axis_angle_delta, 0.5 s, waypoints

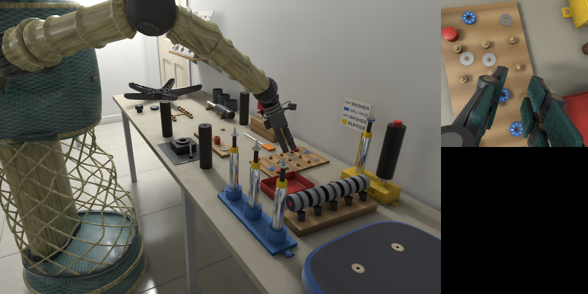R 940 -93 98, 42 3 -91, 7 -100 0, 29. Base. Camera 755 -1142 561, -6 91 -42, 100 6 0

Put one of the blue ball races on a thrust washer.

position: 0.6 1.4 -2.9; rotation: -0.17 -0.52 0.84 0.3
